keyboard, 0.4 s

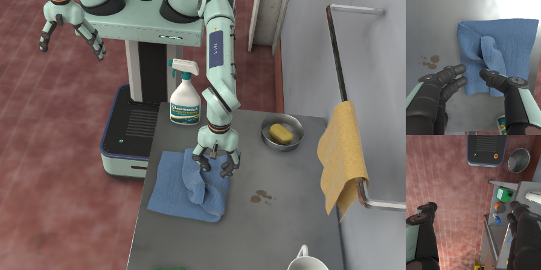R -366 885 1078, 0 100 0, 100 0 -9, 152, tips 0 -92 177, 15 90 178, -15 90 178. L 93 1051 756, 3 100 -5, -99 3 15, 27, tips 0 25 177, 15 -25 178, -15 -24 178. Camera 2033, 4 77 64, 100 -5 0

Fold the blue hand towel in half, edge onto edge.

L> d6 f52 w16 i2 x3 index 0 3 -1 middle 0 2 0
